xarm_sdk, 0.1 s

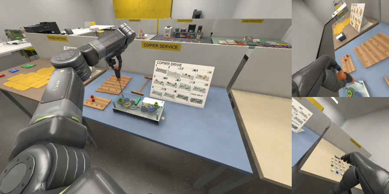R 406 -411 222, 42 2 -91, 91 5 42, 96, tips 15 -12 123, 21 106 124, 4 106 125, -13 107 122, -28 104 102. L 478 599 295, 0 0 -100, 44 -90 0, 12, tips 15 -25 124, 16 -60 125, 7 -45 62, -11 -43 56, -22 -42 51. Base. Head 37 38. Camera 81 52 591, 60 47 -64, 60 -80 -3
right.set_servo_cartesian([405.9, -411.2, 222.4, 155.1, 0.0, 92.8])
right.set_gripper_position(850)
right.move_thumb(15.0, -12.1, 123.1)
right.move_index(21.1, 105.7, 124.2)
right.move_middle(4.0, 106.3, 125.3)
right.move_ring(-12.5, 106.7, 121.6)
right.move_little(-28.2, 104.4, 102.2)
left.set_servo_cartesian([478.0, 599.5, 295.1, 180.0, 0.1, 26.1])
left.set_gripper_position(109)
left.move_thumb(15.5, -25.2, 124.5)
left.move_index(15.8, -60.1, 125.2)
left.move_middle(6.8, -44.9, 62.3)
left.move_ring(-10.6, -43.0, 55.7)
left.move_little(-22.4, -42.2, 50.8)
base.move(0.0, 0.0, 0.0)
head.move(37.0, 37.9)

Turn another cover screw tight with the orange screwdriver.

right.set_servo_cartesian([406.1, -411.4, 222.3, 155.1, 0.0, 92.8])
right.move_thumb(14.9, -12.0, 123.1)
right.move_ring(-12.6, 106.7, 121.6)
left.set_servo_cartesian([477.3, 599.1, 293.3, 180.0, 0.1, 26.1])
left.set_gripper_position(0)
left.move_thumb(16.2, -35.9, 122.3)
left.move_index(17.3, -49.9, 121.8)
left.move_middle(6.8, -45.0, 62.3)
left.move_ring(-10.8, -43.1, 55.4)
left.move_little(-22.0, -42.2, 50.9)
base.move(0.1, 0.0, 0.0)
